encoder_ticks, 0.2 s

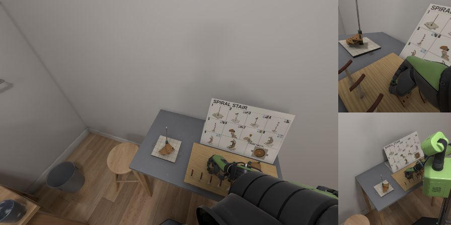R joints -47 51 106 -20 82, 278 -375 29, 15 27 -95, 89 -45 1, 10, tips 15 29 124, 16 65 125, 6 44 74, -10 40 66. Torso joints 818. Base. Head -29 46. Camera 121 -39 775, 61 -33 -72, -48 -88 0
1518,2624,3256,1816,2986,10,15,29,124,16,65,125,6,44,74,-10,40,66,818,0,0,2048,1723,2570

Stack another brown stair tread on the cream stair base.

1518,2625,3256,1816,2987,6,15,32,124,16,60,125,6,44,74,-10,40,65,818,0,0,2048,1723,2570
